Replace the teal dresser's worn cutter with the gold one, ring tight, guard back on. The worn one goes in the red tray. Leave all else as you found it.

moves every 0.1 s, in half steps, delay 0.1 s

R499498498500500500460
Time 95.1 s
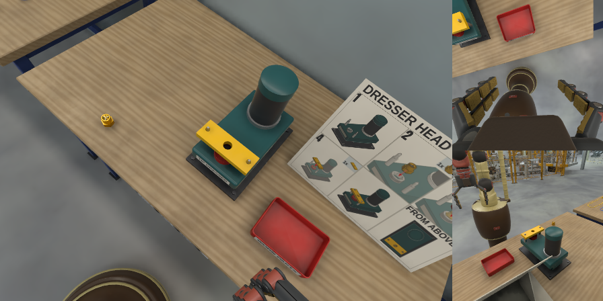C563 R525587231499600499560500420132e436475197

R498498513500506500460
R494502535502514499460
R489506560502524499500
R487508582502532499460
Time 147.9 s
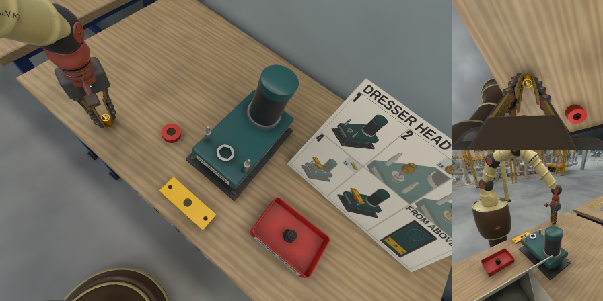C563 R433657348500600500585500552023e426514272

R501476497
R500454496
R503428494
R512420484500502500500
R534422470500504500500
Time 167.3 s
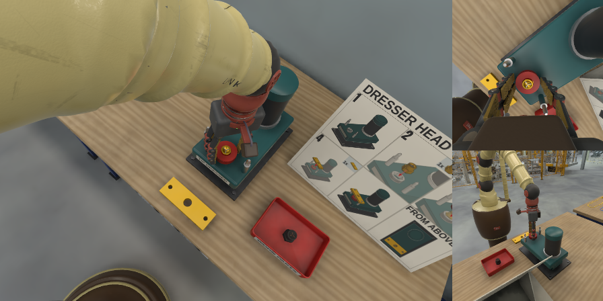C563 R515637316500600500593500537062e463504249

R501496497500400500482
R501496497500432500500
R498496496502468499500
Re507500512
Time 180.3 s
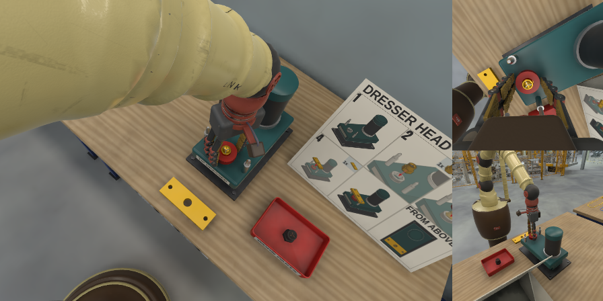C563 R515637316500600500581500558062e463504248

R501496497500400500481
R501498497500432500500
R501496497500468500500
R498496496500490500500
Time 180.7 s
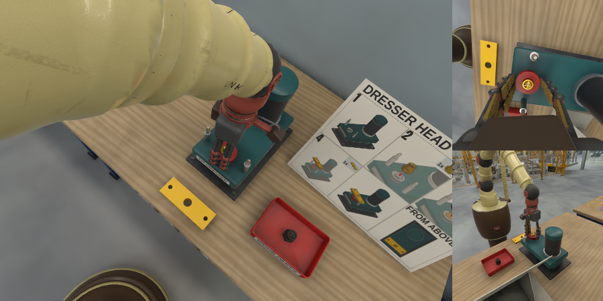C563 R515637316499600500544500590059e464505249

hold
hold
hold
hold
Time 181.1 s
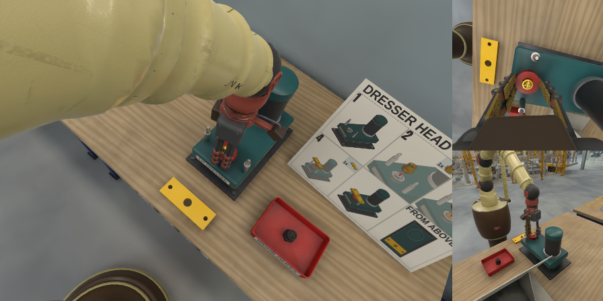C563 R515637316500600500542500591054e464504249

R498496496500506500500
R498496496500516500500
R498496496500550500500
R498496496500586500500
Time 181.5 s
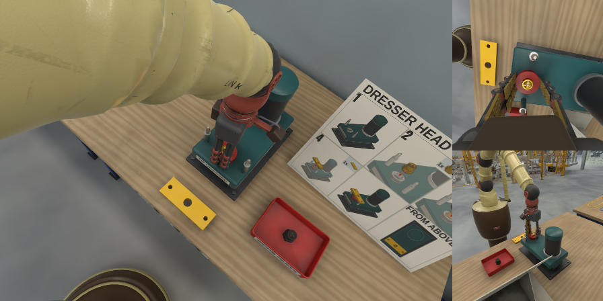C563 R515637316500600500549500587054e463504249

R498496496500604500500
R498496496500606500500
R498496496501606502500
R498496496501608502500
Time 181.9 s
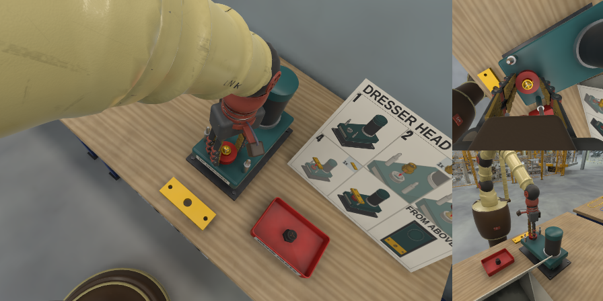C563 R515637316500600500597500522054e463504249

R498496496501608502500
R498496496501608502500
R500496496501608502500
R500496496501608502500
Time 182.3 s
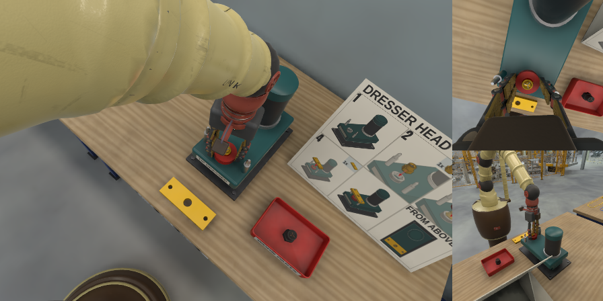C563 R515637316500600500590500456054e463504249

R500496496501608502500
R500496496503606501500
R500496496503606501500
R500496496503608501500
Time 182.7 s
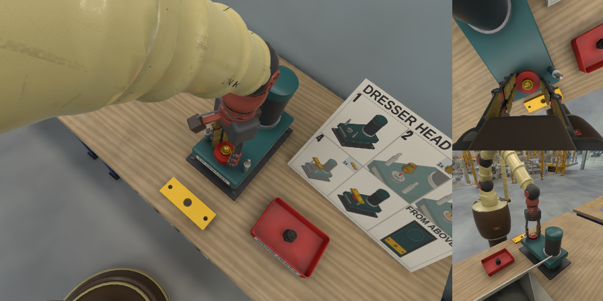C563 R515637316500600499524499403054e463504249

R500496496503608501500
R500496496503608501500
R500496496503608501500
R500496496502604499500
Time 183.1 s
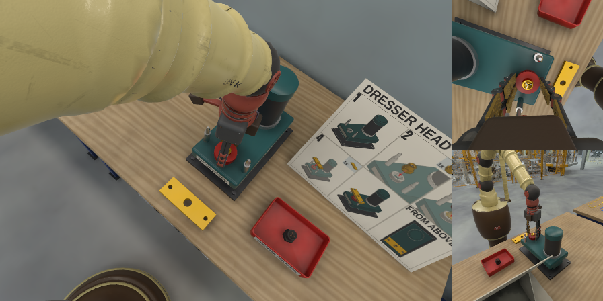C563 R515637316499600500449499414054e463505249

R500496496502584499500
R500496496502564499500
R500496496500550500500
R499496494500542500500
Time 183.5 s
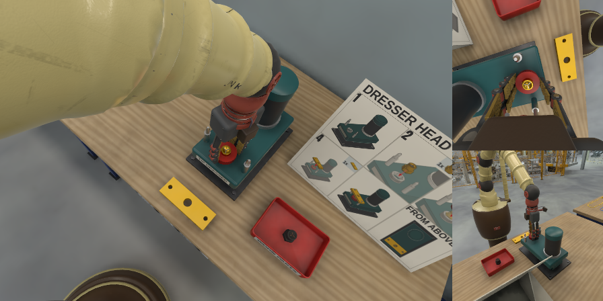C563 R515637316499600500416499446054e463505249

R499496494500534500500
R499496494500530500500
R499496494500526500500
R500496496500524500500
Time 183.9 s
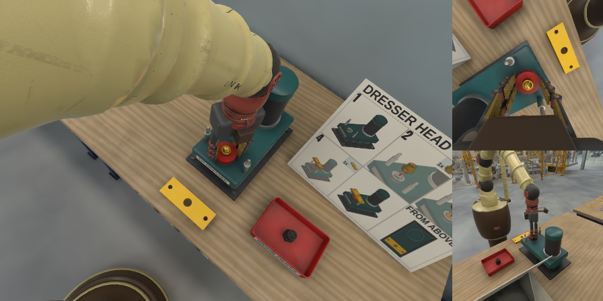C563 R515637316500600500406500465054e463504248

R498496496500518500500
R499496498500508500500
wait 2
R499496498500504500514
R499496498500504500508
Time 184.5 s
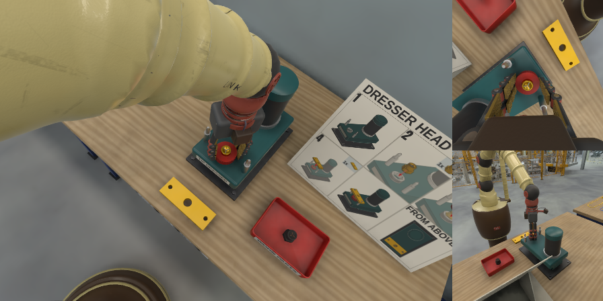C563 R515637316500600500404500472053e463505248

hold
hold
hold
hold
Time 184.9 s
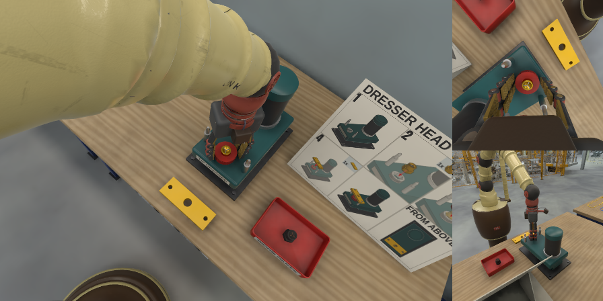C563 R515637316500600500404500473062e463505249

hold
hold
R500476496
R500454496
R499424498
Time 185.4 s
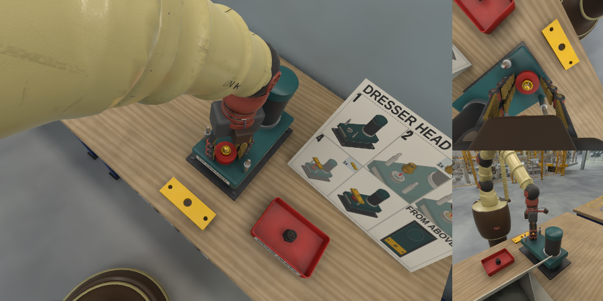C563 R515635316500600500403500474062e462503247

R496414493500498500510
R490420485500492500500
R477446469500486500500
R459482449498478501500
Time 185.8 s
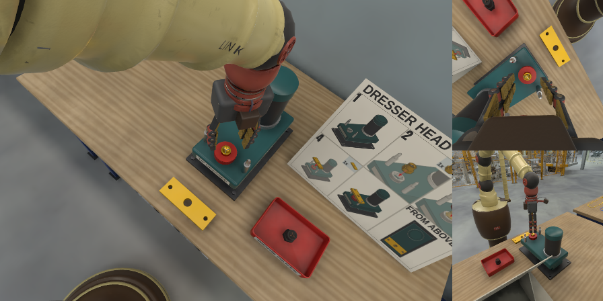C563 R514620314500600500404500470062e457495240

R445510432498470501500
R440536426498466501500
R442552429500466500500
R448568437500466500500
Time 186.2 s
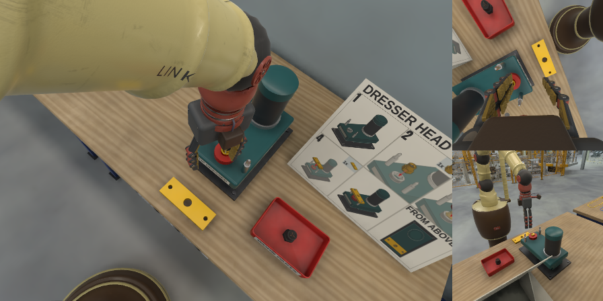C563 R504622303500600500411500453072e452491234

R457580446500468500500
R468586458498468501500
R477586469498470501500
R486570482500476500500
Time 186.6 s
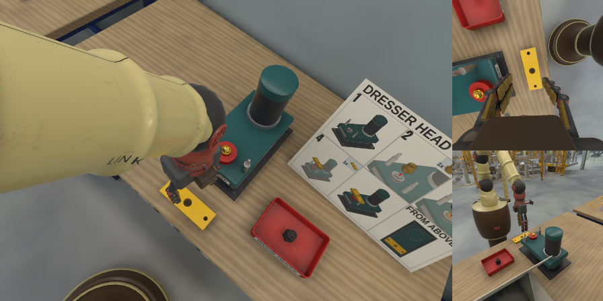C563 R495638292500600500425500434072e451493234

R492550489500484500500
R497526495502490499500
R500512496
R500502496501498502500
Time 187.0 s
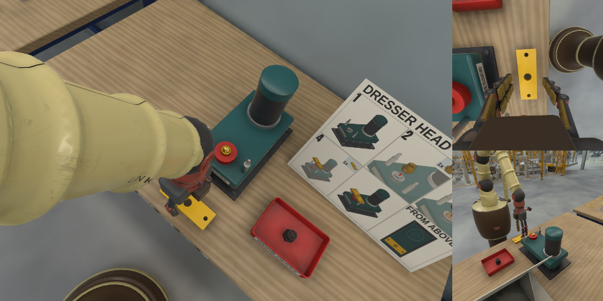C563 R493650290500600500435500424072e454498238

hold
R500498500500500500500
hold
R499496498
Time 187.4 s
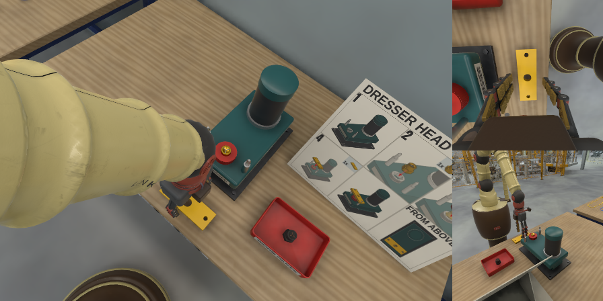C563 R493651290500600500436500424072e455498239

hold
hold
hold
R498510496500500500494
R498524496
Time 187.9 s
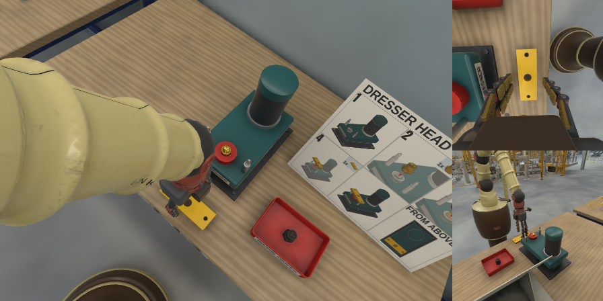C563 R493651290500600500435500424072e455498238

R498534496
R499536498
R498528496502500499500
R499518498
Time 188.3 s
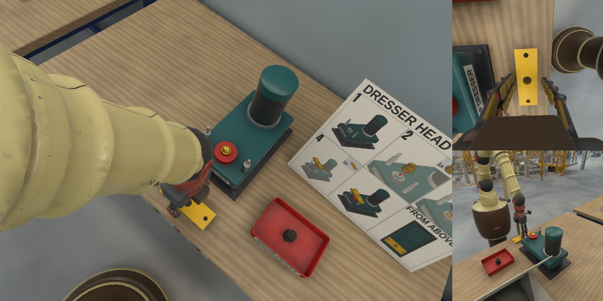C563 R493659290500600499436499424066e458503242

R500506496
hold
hold
R499496498500500500475
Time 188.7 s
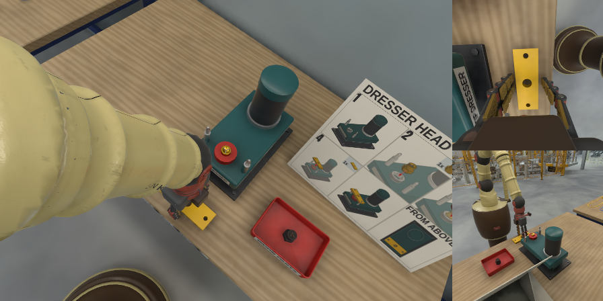C563 R493661290500600500436500424066e458504243

hold
hold
hold
hold
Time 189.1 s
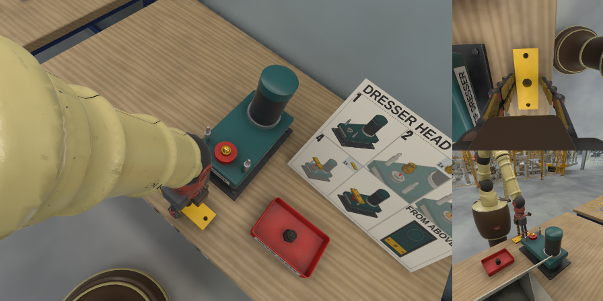C563 R493661290500600500436500424058e458504243

hold
hold
hold
hold
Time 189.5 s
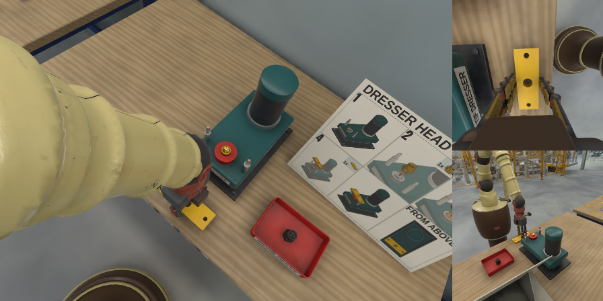C563 R493661290500600500436500424051e458504243

hold
R499478498
R501454497
R505424504
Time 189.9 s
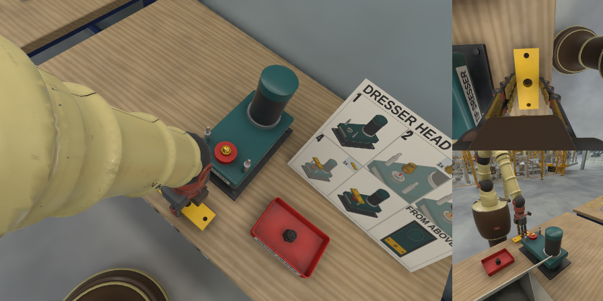C563 R493658290500600500436500424051e457503242

R509406509
R517398518
R527398529
R537406539
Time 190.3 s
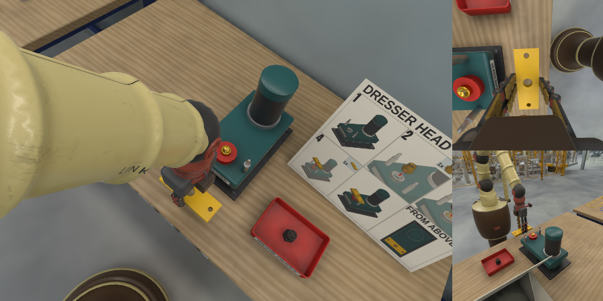C563 R495640293500600500436500424051e452495235

R543412547
R547422554
R553428560
R554444562
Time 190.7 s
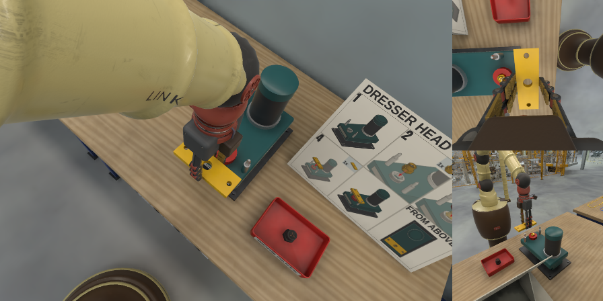C563 R504623304500600500435499424051e452492235

R553462560
R540490545
R525510525
R509516509
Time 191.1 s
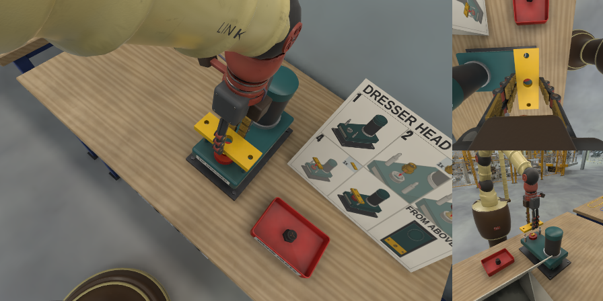C563 R515619316499600499435499424051e459497243

R503508501
hold
R498498496
hold
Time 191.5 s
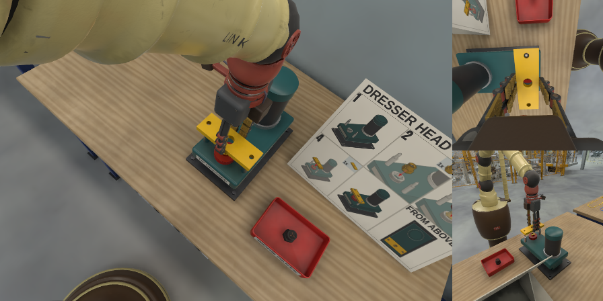C563 R515620316500600500435500424051e459498243

hold
hold
hold
R500506496
R500516496
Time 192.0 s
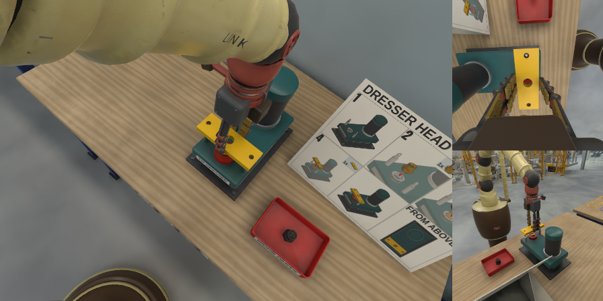C563 R515621316500600500435500424051e459498243

R499522498
R499520498
R500522496
R500518496
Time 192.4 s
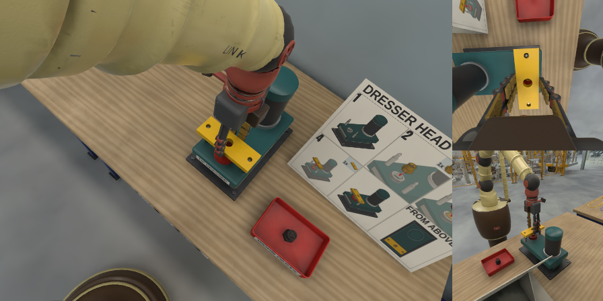C563 R515626316500600500436500424051e461500245

R500508496
hold
hold
R501496497500500500514
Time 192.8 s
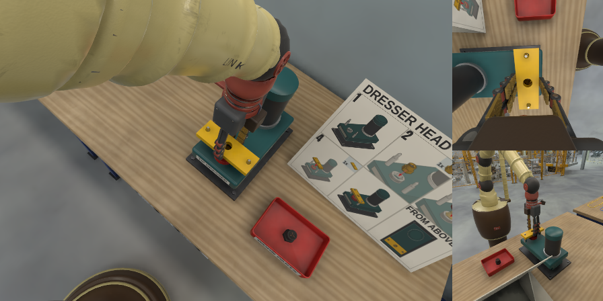C563 R515628316500600500435500424051e461501246

R501496497500500500513
hold
hold
R498496496
hold
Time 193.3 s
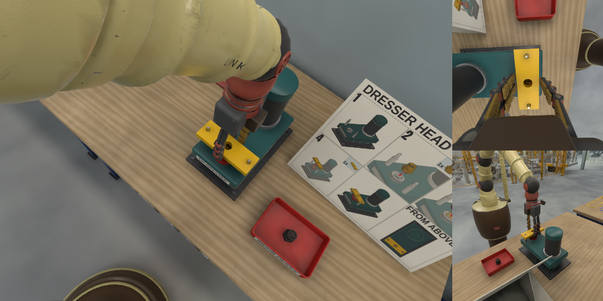C563 R515628316500600500435500424062e461501246

hold
hold
R501488497500500500540
R501470497
R497442495
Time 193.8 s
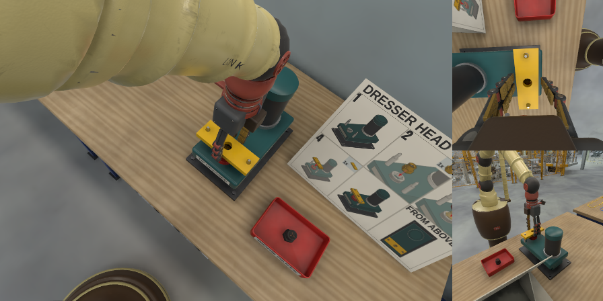C563 R515627316500600500435500424064e461500245

R492418489
R482412475
R472420461
R469440455
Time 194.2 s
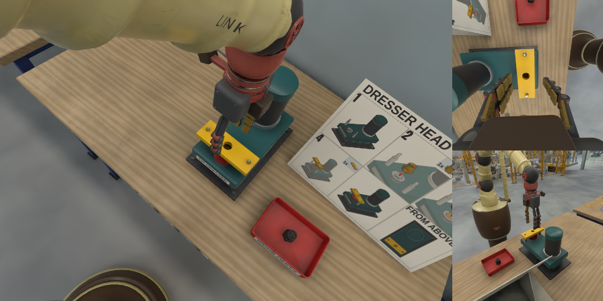C563 R514614314500600500435500424078e457494240

R473462462
R481480474
R490490485
R495494491
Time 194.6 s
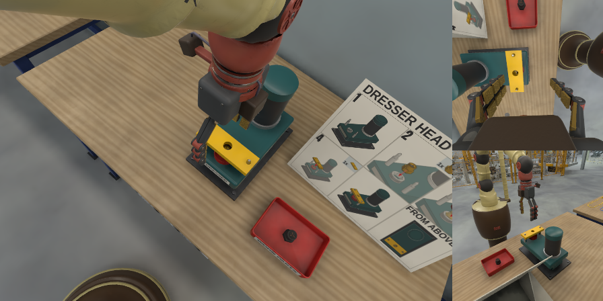C563 R508605307500600500435501424104e451488232

hold
Re506494508
hold
hold
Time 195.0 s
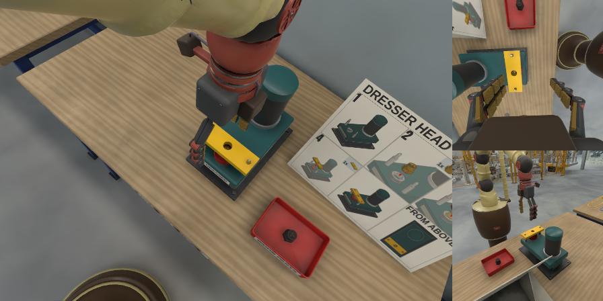C563 R508605306500600500435500424104e450487231

hold
hold
hold
hold
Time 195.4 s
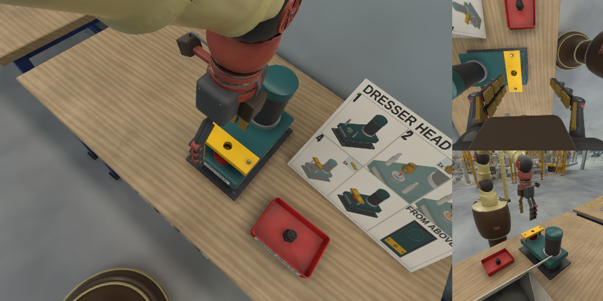C563 R508605306500600500435500424104e450487231

hold
hold
hold
R498496496
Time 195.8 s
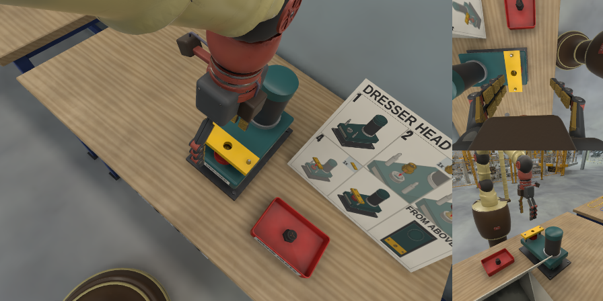C563 R508605306500600500435500424104e450487231

done
